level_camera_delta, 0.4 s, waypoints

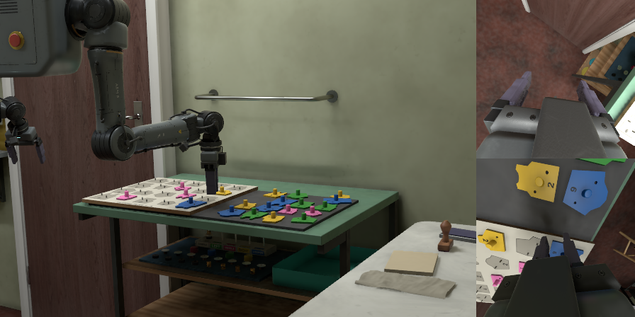R -93 433 2113, 0 100 0, -13 0 -99, 30. L -757 372 2448, 6 91 42, 99 0 -14, 94. Base. Camera 503, 0 16 99, 100 3 0

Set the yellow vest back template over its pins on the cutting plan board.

R587506496500473501500 L500500500 B500500500
